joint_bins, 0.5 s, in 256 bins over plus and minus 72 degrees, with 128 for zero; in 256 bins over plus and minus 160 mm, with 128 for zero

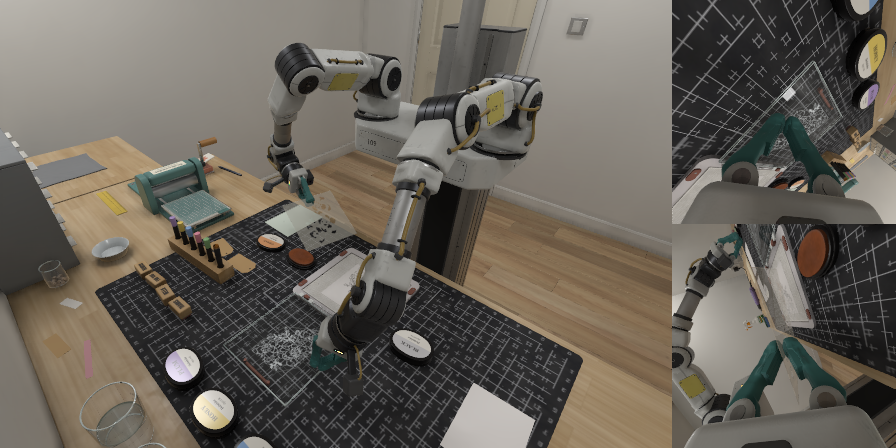R joints 0 73 -35 120 -87 -101 -98, 325 -192 119, 26 89 -38, -11 -37 -92, 0. L joints -2 79 -17 56 -117 -46 -10, 630 163 65, 27 -39 -88, 51 -72 48, 0. Torso joints 739. Camera 887 446 618, -60 -57 -56, -69 72 0

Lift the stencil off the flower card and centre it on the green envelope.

163 140 128 91 98 127 129 0 128 131 127 123 127 127 132 0 129
